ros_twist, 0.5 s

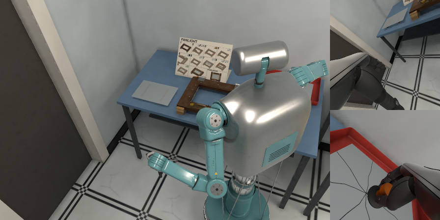R 371 -688 38, 1 -3 -100, 50 -86 3, 13, tips 15 30 124, 24 58 125, 6 59 125. L 151 490 196, 0 0 -100, -100 0 0, 96, tips 15 12 123, 21 -106 124, 4 -106 125. Base. Camera -601 690 1401, 65 -25 -72, -45 -89 -9

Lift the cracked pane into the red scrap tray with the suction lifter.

right_twist: {linear: {x: -0.008, y: 0.012, z: -0.013}, angular: {x: -0.47, y: -0.27, z: 0.01}}
right_gripper: {position: 0.000}
right_thumb: {thumb_x: 0.000, thumb_y: 0.000, thumb_z: 0.000}
right_index: {index_x: 0.000, index_y: 0.000, index_z: 0.000}
right_middle: {middle_x: 0.000, middle_y: 0.000, middle_z: 0.000}
left_twist: {linear: {x: 0.000, y: 0.000, z: 0.000}, angular: {x: 0.00, y: 0.00, z: 0.00}}
left_gripper: {position: 0.096}
left_thumb: {thumb_x: 0.000, thumb_y: 0.000, thumb_z: 0.000}
left_index: {index_x: 0.000, index_y: 0.000, index_z: 0.000}
left_middle: {middle_x: 0.000, middle_y: 0.000, middle_z: 0.000}
cmd_vel: {linear: {x: 0.000, y: 0.000}, angular: {z: 0.000}}
